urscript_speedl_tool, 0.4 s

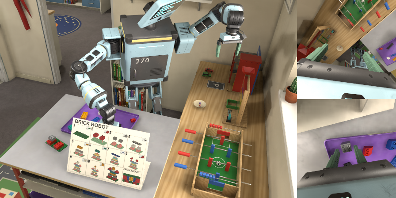R -204 1129 1151, -1 100 1, -97 -1 25, 44. L 463 663 1365, 0 100 0, -97 0 -24, 110. Base. Camera 1175, 1 59 81, 100 -3 0

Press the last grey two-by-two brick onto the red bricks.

speedl(in_tool([-0.002, -0.002, 0.038, 0.00, 0.00, -0.02]), a=5) # right
rq_move(152) # right
speedl(in_tool([0.000, 0.000, 0.000, 0.00, 0.00, 0.00]), a=5) # left
rq_move(0) # left
set_base([0.000, 0.000, 0.000])
